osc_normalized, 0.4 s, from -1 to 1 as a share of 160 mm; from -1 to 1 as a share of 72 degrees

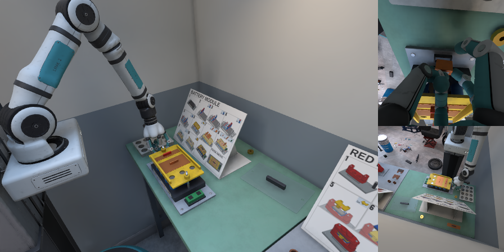R 460 105 56, 1 -22 -97, 68 -72 17, 22, tips 0 9 133, 47 -15 147, 16 22 147, 12 -16 93, -16 -7 149. Base. Camera 234 -721 656, 38 78 -49, 87 -48 -10

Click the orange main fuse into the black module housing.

[-0.006, -0.005, -0.015, -0.004, 0.000, -0.002, 0.91, 0.000, 0.000, 0.000, 0.000, 0.000, 0.000, 0.000, 0.000, 0.000, 0.000, 0.000, 0.000, 0.000, 0.000, 0.000, 0.000, 0.000, 0.000]
